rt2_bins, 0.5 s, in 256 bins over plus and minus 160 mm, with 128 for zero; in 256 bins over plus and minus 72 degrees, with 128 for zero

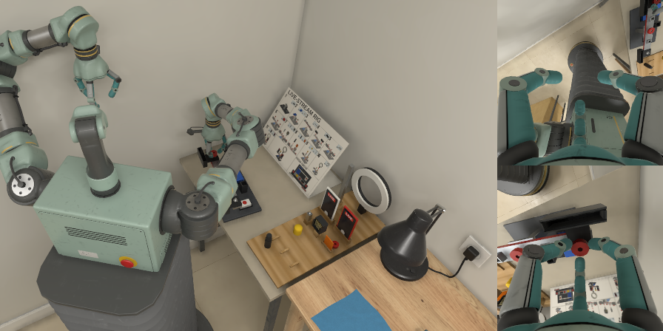R 613 -121 170, 0 0 -100, 99 -17 0, 31, tips 0 -23 147, 20 12 147, -21 12 147. L 364 172 571, -1 0 -100, 69 -72 -1, 59, tips 0 38 139, 32 -19 139, -32 -19 139. Base. Camera -520 -392 1340, 68 7 -73, 17 -98 6

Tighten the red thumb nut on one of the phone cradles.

0 128 127 125 128 128 101 239 128 128 127 126 127 126 130 127 126 128 128 128 128 128 128 149 128 128 128 128 128 128 128 128 128 128 128 128
